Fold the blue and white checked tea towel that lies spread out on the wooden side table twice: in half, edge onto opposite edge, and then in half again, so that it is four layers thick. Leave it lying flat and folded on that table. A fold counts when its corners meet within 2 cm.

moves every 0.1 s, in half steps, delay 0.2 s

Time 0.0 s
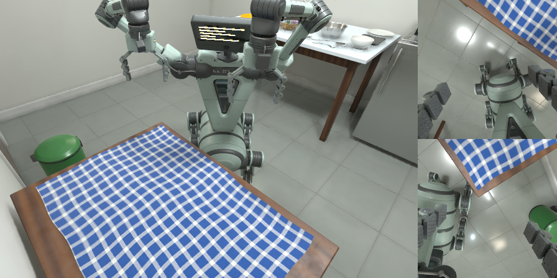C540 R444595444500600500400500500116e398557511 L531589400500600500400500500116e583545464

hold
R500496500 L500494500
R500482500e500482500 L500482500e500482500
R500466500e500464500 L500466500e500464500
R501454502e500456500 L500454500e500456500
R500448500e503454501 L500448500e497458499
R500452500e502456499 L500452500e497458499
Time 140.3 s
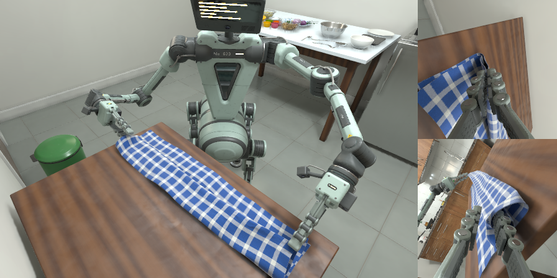C540 R427633415570517431466593489021e410660529 L548626314441557443459418460002e594589434

R498486501513504485500
R497486499512502488500
R497492499507502492500
hold
R500500500500500500500
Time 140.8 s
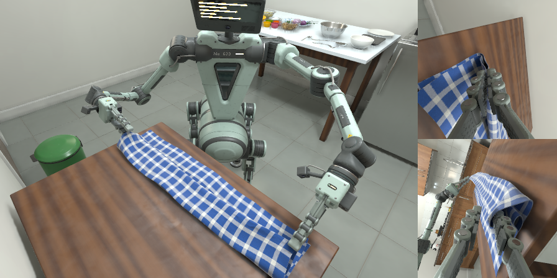C540 R427630416570517430477597501021e408659530 L548626314441557443459418460002e594589434

hold
R500500500500496500500
R503502501500484500500
R503506501500472500500
R503506501500466500500
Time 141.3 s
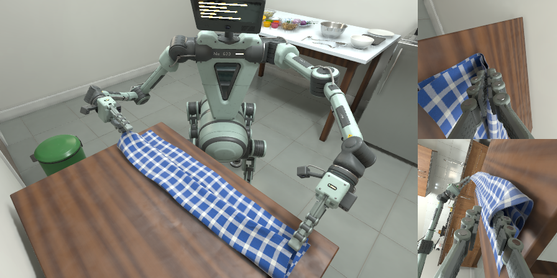C540 R427629416571517432478598502021e408658529 L548626314441557443459418460002e594589434

R504506500500464500500
R504506498502464499500
R504506498504464500500
R506504499504466500500
R506504499504466498500
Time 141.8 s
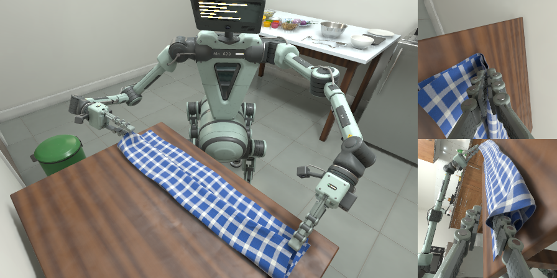C540 R428631415590517459479598495021e401653517 L548626314441557443459418460002e594589434

R508504499502466499500
R510504498503466501500
R512502503501470502500
R510500507500476500500
R501502513500486500500
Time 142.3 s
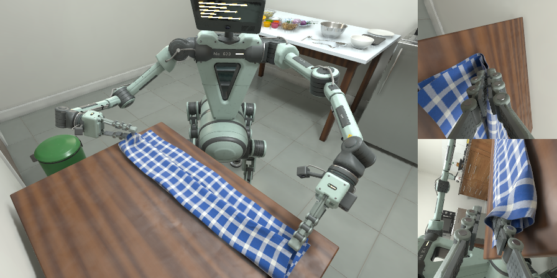C540 R431632415598517492482598491021e397645500 L548626314441557443459418460002e594589434

R495500513
R493496514503502501500
R492494512507502501500
hold
R498498501
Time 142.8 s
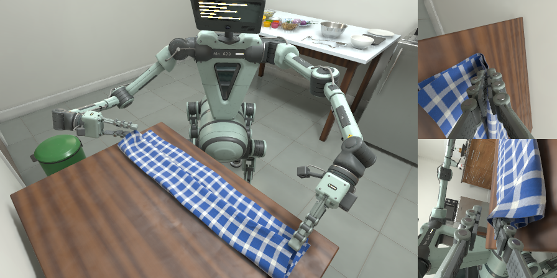C540 R430632419598517500483598491021e397643496 L548626314441557443459418460002e594589434

hold
hold
R503500501494512501500
R505500502487526500500
R506500504485530500500e505522568
R505500502484528503500
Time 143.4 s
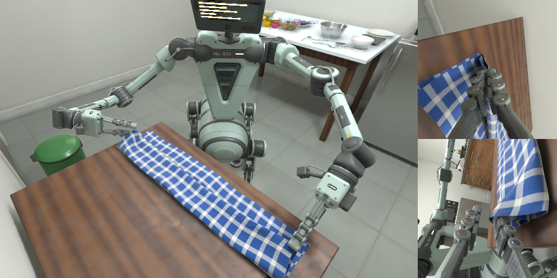C540 R430631419598518496482598492021e396644499 L548626314441557443459418460002e594589434

R503500503484528503500
R503500503484528503500
R504500505483528506500
R506500504484528507497
R503500503485528507500
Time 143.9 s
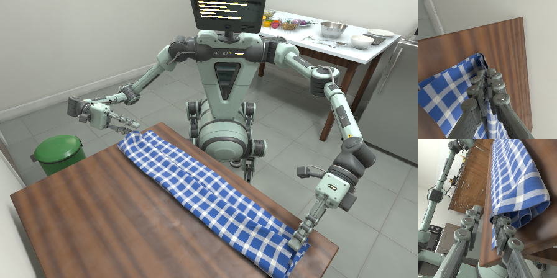C540 R431631420594517469477596483021e400651516 L548626314441557443459418460002e594588434

R503500503486528508500
R505500502486528508500
R505500502488526508500
R501500502494516505500
R501500502
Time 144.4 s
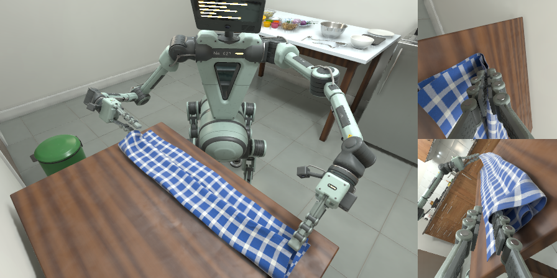C540 R432631421580518442464591478018e409659529 L548626314441557443459418460002e594588434

hold
hold
R502498499500500500493
R502498499500500500489
R501502497
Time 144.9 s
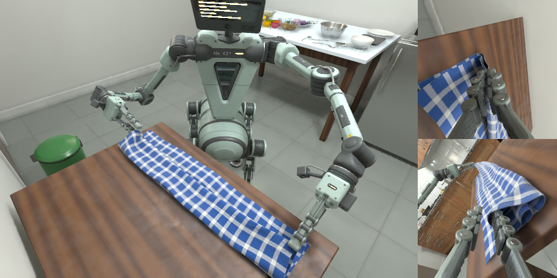C540 R433631421573517434459588478018e412661533 L548626314441557443459418460002e594588434

R500506496500500500481
R500506496
R499506498
R499506498
R499504498
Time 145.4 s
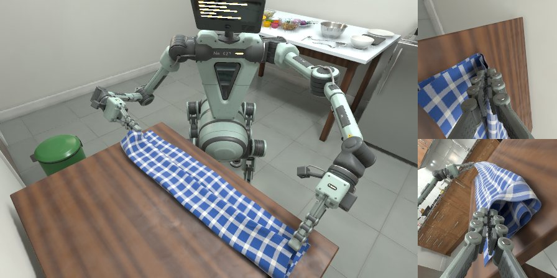C540 R433632420573517434459588478002e412661532 L548626314441557443459418460002e594588434

R499502498
hold
hold
R499498507504500500500 L510502508506500495500
R499494516510500502500 L521504517511500491500
R501494522512500503500 L527504521512500488500
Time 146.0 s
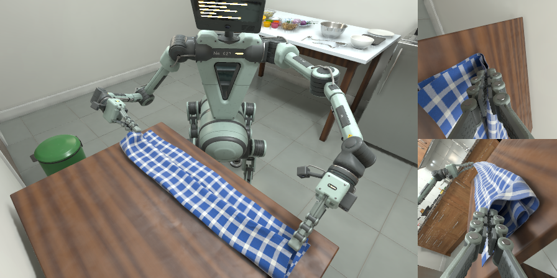C540 R433633420573517434459588478001e413661532 L548626314441557443459418460002e594588434

R503498521512500503500 L527508521512500488500
R505502522511500504500 L522510519510500489500
R509504520509500505500 L521512517510500489500
R513508518506500504500 L522512514510500489500
R511508515506500504500 L517512512509500491500
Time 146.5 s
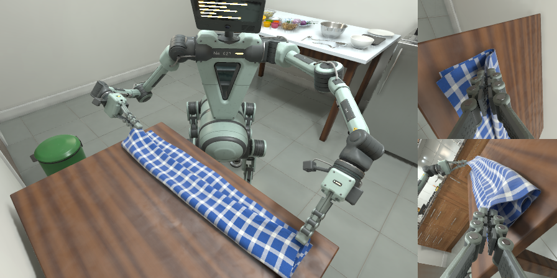C540 R433632425572526436456589487001e409658536 L555628319448568449451427452002e597584435

R507506510 L510508507
hold
hold
hold
hold
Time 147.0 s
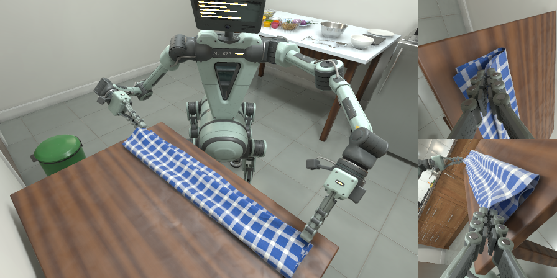C540 R436634429571531437454588491001e410657539 L558630322452574453447433448002e597583435

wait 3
R496492495510504489500 L497492499
R491482491520510476500 L496484495
R491480489522512472500 L495480494
R491480489521510473500e483486497 L492480493
R493480490521510473500e483486497 L495480494498500501500
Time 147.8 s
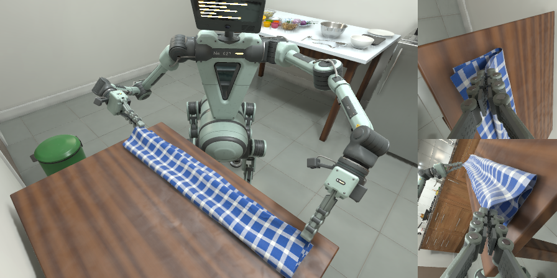C540 R434631427572528437464593501001e408656538 L558628321452574453447433448002e596583435

R494482492523510474500 L495480494
R494480492522510472500 L497482493498500501500
R492480493522510472500 L495482494498500501500
R495480494522508472500 L498484495497500503500
R496480495523508474500 L498482495497500503500
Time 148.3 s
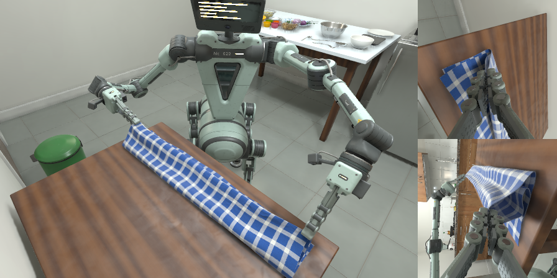C540 R432626425573524435490597524001e404653537 L556623319451573452447432449002e590582434

R496482495523508474500 L498484495497498503500
R496482495522508472500 L496484495495498504500
R496482495522508472500 L498484496495500504500
R496480495523508474500 L498484496495502504500
R498480496523508474500 L498484495495500504500
